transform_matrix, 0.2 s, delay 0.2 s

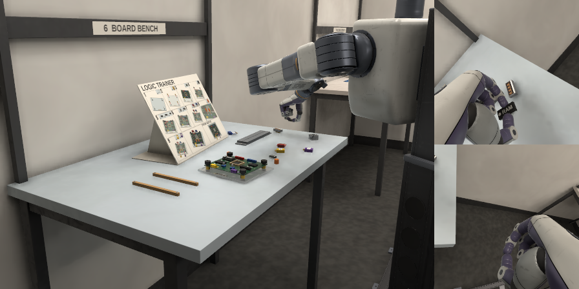R 472 -310 163, 0 1 -100, 100 0 0, 0, tips 17 39 105, 20 53 107, 6 45 64, -10 42 57, -22 41 52. L 628 -26 60, 4 1 -100, -96 -27 -4, 4, tips 18 -33 106, 18 -59 108, 7 -44 64, -10 -41 57, -21 -41 52. Base. Camera -799 939 433, 88 -38 -27, -40 -92 0
right matrix: -0.001 1.000 0.000 0.472 1.000 0.001 0.005 -0.310 0.005 0.000 -1.000 0.163; gripper: 0.000; thumb: 0.017 0.039 0.105; index: 0.020 0.053 0.107; middle: 0.006 0.045 0.064; ring: -0.010 0.042 0.057; little: -0.022 0.041 0.052
left matrix: 0.272 -0.962 0.037 0.628 -0.962 -0.271 0.008 -0.026 0.002 -0.038 -0.999 0.060; gripper: 0.004; thumb: 0.018 -0.033 0.106; index: 0.018 -0.059 0.108; middle: 0.007 -0.044 0.064; ring: -0.010 -0.041 0.057; little: -0.021 -0.041 0.052
base: 0.000 0.000 0.000

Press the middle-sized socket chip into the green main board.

right matrix: -0.001 1.000 0.000 0.472 1.000 0.001 0.004 -0.310 0.004 0.000 -1.000 0.163; thumb: 0.019 0.050 0.098; index: 0.022 0.043 0.100; middle: 0.006 0.044 0.065; ring: -0.010 0.043 0.057; little: -0.021 0.041 0.053
left matrix: 0.040 -0.999 0.031 0.579 -0.999 -0.040 -0.002 0.056 0.003 -0.030 -1.000 0.085; gripper: 0.000; thumb: 0.018 -0.037 0.104; index: 0.019 -0.053 0.105; middle: 0.007 -0.045 0.063; ring: -0.010 -0.044 0.055; little: -0.021 -0.041 0.051
